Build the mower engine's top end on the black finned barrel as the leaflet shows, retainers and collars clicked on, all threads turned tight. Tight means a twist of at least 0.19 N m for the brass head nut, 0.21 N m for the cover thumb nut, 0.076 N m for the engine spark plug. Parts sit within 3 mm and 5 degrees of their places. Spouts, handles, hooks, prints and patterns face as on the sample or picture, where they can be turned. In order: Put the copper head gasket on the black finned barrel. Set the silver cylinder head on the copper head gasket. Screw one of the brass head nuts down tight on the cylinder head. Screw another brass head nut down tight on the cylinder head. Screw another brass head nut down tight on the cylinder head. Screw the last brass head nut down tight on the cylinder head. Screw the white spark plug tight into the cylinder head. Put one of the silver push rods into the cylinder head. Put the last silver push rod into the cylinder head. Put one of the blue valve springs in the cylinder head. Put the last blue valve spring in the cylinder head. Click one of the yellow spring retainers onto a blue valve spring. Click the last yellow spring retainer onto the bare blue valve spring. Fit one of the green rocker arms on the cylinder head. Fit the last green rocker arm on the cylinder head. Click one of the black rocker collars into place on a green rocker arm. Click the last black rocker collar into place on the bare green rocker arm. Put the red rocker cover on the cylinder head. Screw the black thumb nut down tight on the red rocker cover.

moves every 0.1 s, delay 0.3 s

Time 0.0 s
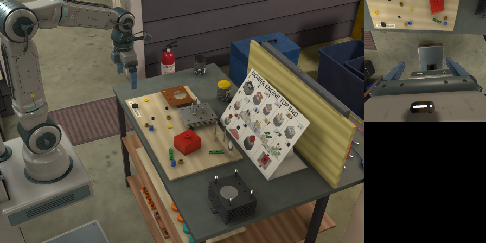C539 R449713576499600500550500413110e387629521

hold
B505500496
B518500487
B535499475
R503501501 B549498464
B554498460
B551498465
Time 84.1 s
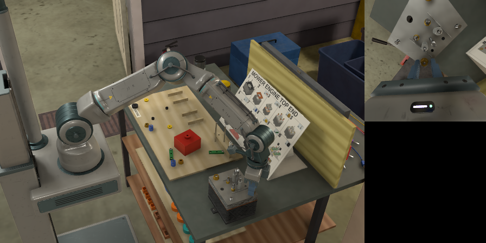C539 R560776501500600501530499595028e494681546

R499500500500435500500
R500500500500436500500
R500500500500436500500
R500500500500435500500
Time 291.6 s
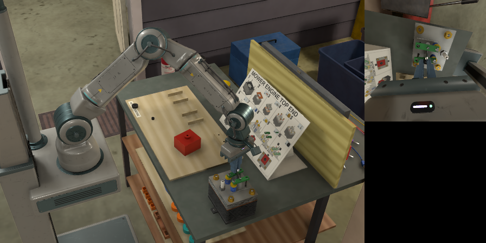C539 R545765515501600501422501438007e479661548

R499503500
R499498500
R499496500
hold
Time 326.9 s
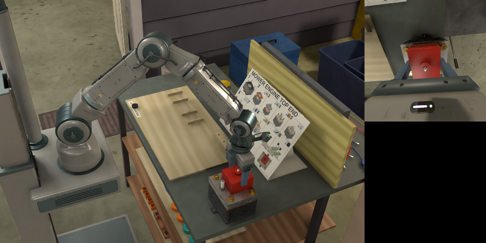C539 R547768511500600501539501408083e480659536

hold
R499497500
R499492500
R500480500
R498469503
R490463515500499500500
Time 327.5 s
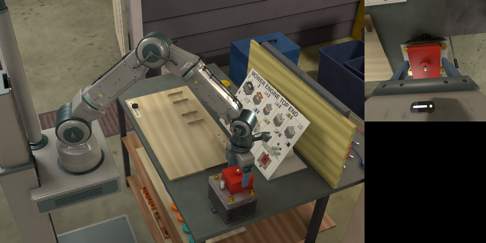C539 R547767511500600501539501408086e480659536

R478464530500498500462e468474517
R470473543500496500500
R465484548500494500500
R463494550500492501500
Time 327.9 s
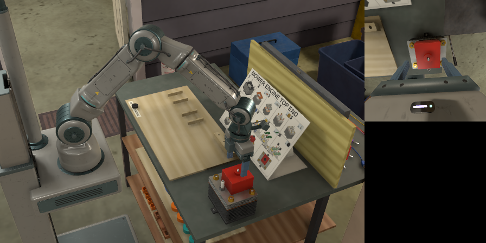C539 R545755514500600501540501408085e474654537

R463498551500492501500
R463501552500491501500
R464503552500491500500
R463505551500491500500
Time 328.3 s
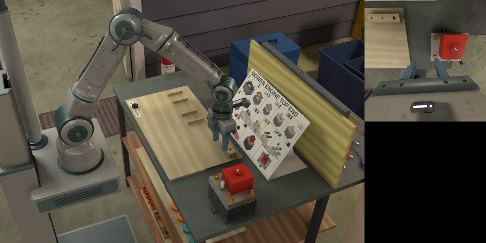C539 R530749533500600501548501412048e460644544

R463506551500491500500
R463507551500490500500
R464509551500490500500
R464510551500490501500
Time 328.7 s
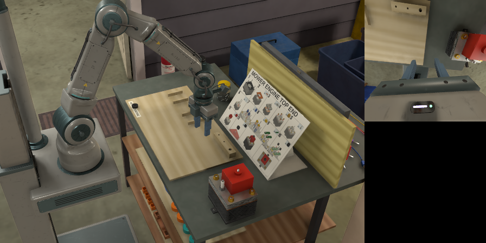C539 R515751554500600500558500419048e448639548

R464511551500490501500
R464511550501490501500
R463512550501490500500e488502519
R464513550501490500500
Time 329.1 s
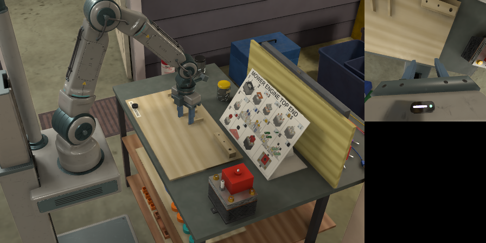C539 R501754574499600500569500428048e440637552

R464514551500490500500
R465514550500490500500
R464515550500490500500
R464516550500491500500
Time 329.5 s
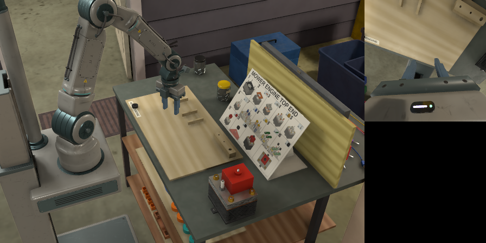C539 R486760594499600500579501438048e436637559

R465517550501491500500
R465518549501491501500
R465519548501492501500
R465521548500493500500
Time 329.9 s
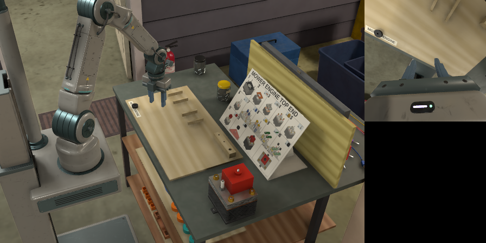C539 R472766614500600499586500449048e433641569

R465522548500493500500
R466525547500494500500e486525535
R469527545e485527535
R473528537
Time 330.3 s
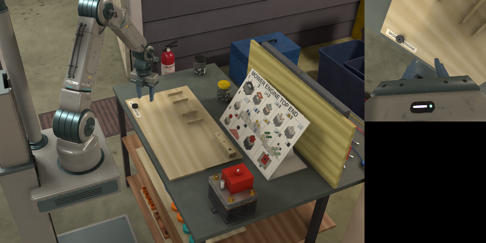C539 R458774633499600499591500459048e430648582

R480526528501500500500
R489520515
R496513507
hold
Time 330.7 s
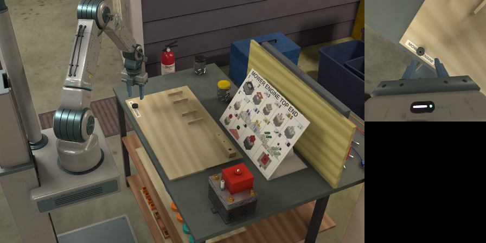C539 R446785650499600499593500463048e424658596

hold
hold
hold
hold
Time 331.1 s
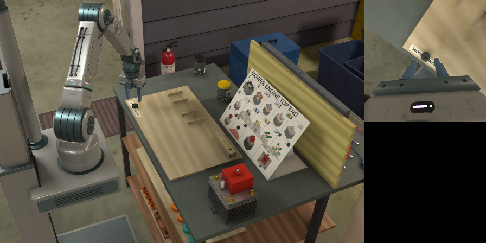C539 R444789653499600499593501463048e424663600

R500508500
R500517500
R500522500
R500520500
R500514499
R500510499
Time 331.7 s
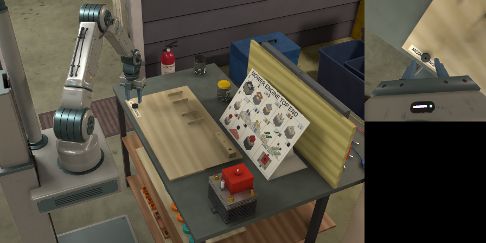C539 R444792653499600500593501463048e424665602

R500505500
hold
R500500500
hold
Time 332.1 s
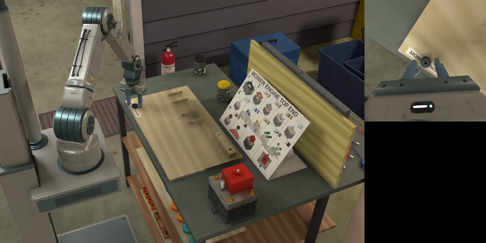C539 R444798653499600500593501463048e425669604

hold
R500500500500500500460
R500500500500500500460
R500500500500500500460
R500500499500500500490
R500500499500500500490
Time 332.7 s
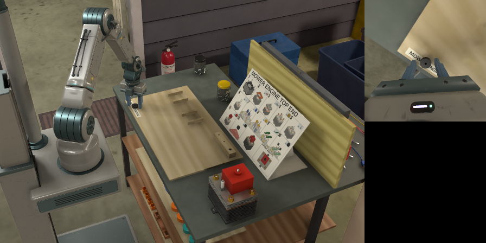C539 R444799653499600500593501463029e425669605

R500500500500500500490
R500500500
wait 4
R500496500
R501490499
R505479493
R511470485500498500500
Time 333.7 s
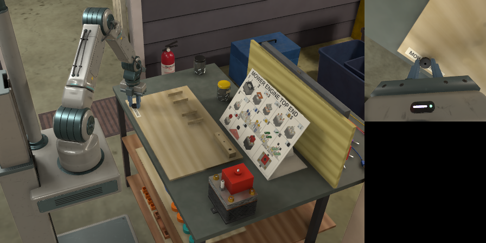C539 R444799653499600500593501463029e426669605

R520465473500494500500
R528466462500489500500
R533470454500486500500
R534474452500484500500
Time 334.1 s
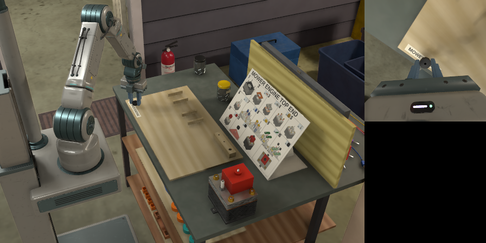C539 R446792650499600500593501463029e426664600

R535478451499483500500
R535480451499483500500
R536482450499482500500e515483464
R536483450500481500500e513485464
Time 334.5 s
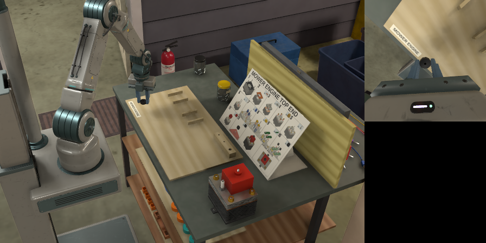C539 R458780633499600500598501481029e433651585

R536484449500480500500
R537485449500480500500
R536486449499480500500
R536487449499479500500
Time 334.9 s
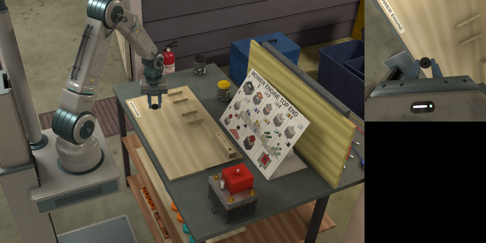C539 R472772614499600500600501506029e440644570

R536488450500479500500
R537489449500479500500
R537489449500479500500
R537489449500479499500
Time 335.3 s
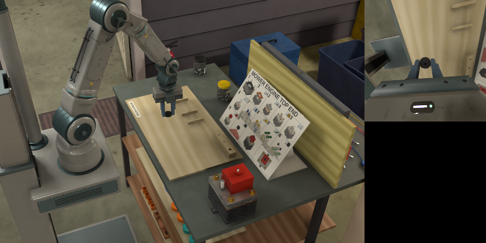C539 R486766593499600500594501533029e445640556

R537490449500480499500
R537491449499480500500
R537491449499480500500
R537491449500481500500e514505480
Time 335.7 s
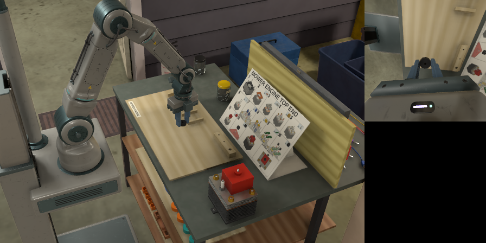C539 R501762573499600501581501559029e450639544

R537492449500482499500
R537493449500483500500
R538493448500483500500
R538493448500485500500
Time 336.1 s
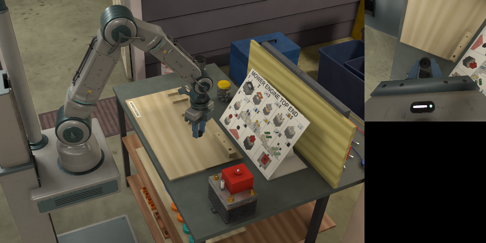C539 R516758553499600500562500579029e455640535

R537495448500489499500
R536496449500493499500
R532498454
R527499463
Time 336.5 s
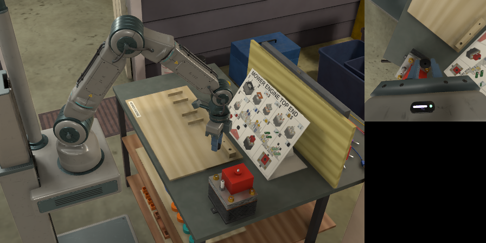C539 R532755532499600501542500591029e462644525

R518501477499500500500
R510502487
hold
hold
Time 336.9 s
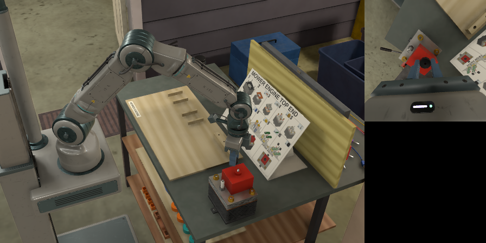C539 R545754514499600501537499593029e470650517

hold
R500500500
hold
R500502500
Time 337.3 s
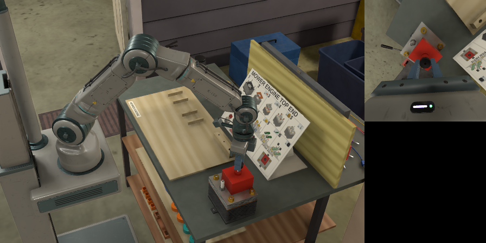C539 R547755511499600500537500593029e472652515

R500504500
R500506500
R500506500
R500506500
R500507500
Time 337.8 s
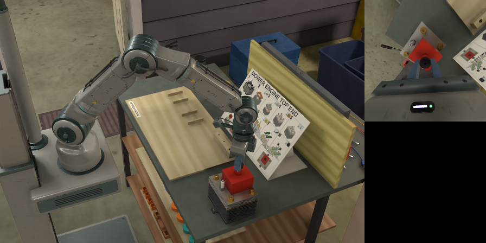C539 R547756511499600500537500593029e472653515

R500507500
hold
hold
R500502500
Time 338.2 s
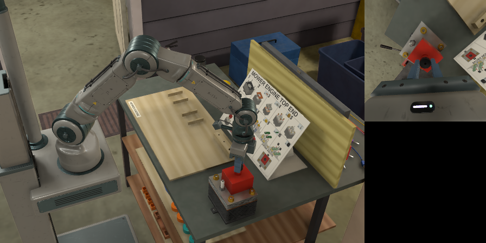C539 R547757511499600500537500593029e473653515

R500492500
R501489501
hold
hold
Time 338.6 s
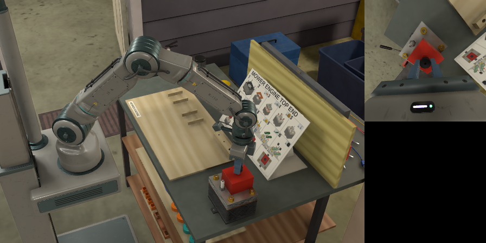C539 R547759511499600501537500593029e473654515

R500497500
hold
R499502500
R499504500
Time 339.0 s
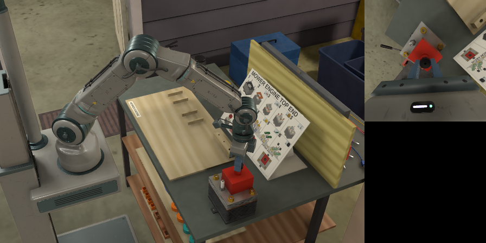C539 R547756511500600500537500593029e472653515

hold
R500502500
R500500500500500499500
hold
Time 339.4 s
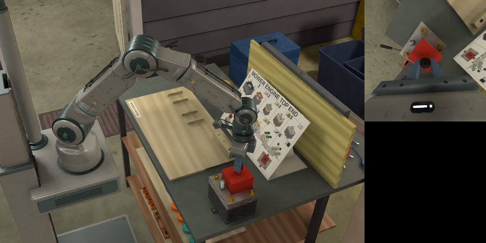C539 R547757511499600500537500593029e473653515

hold
hold
R499500500
hold
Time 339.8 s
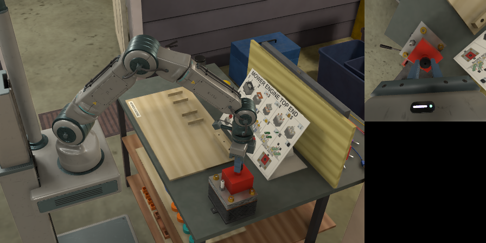C539 R547757511500600500537500593029e472653515

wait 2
R500499499
R501499499
hold
R501500501
hold
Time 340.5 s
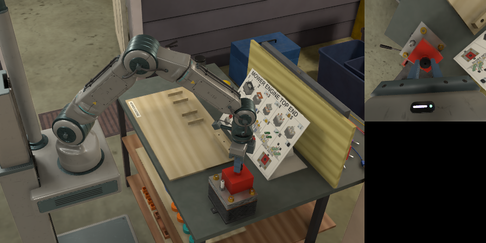C539 R547757511500600500537500593029e472653515

R500500502
hold
R499500501
hold
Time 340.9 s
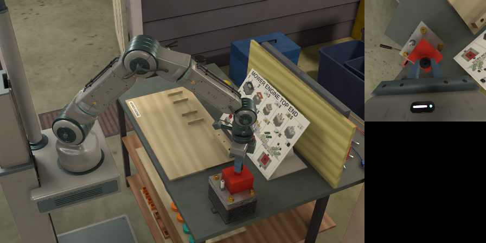C539 R547757511500600500537500593029e472653515

R500500499
hold
hold
hold
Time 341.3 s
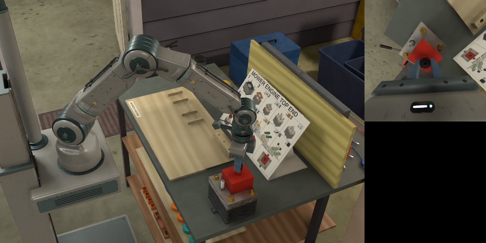C539 R547757511500600500537500593029e472653515

R499500500
R498500501
R498500500
hold
R499500498
R500500498
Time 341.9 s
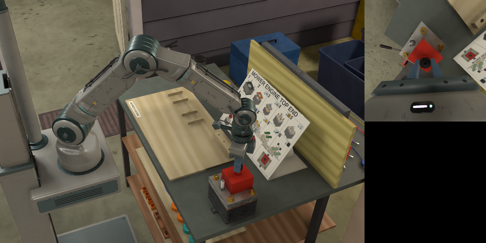C539 R547757511500600500537500593028e472653515

R501500498
R502500499
hold
R502500500
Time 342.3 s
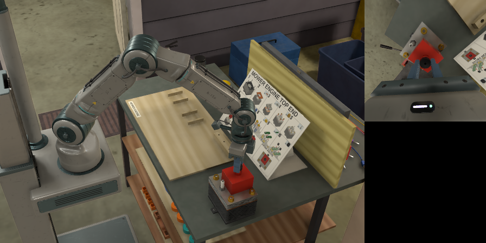C539 R547757510500600500537500593028e472653515

R502500501
hold
R501500502
R500500502
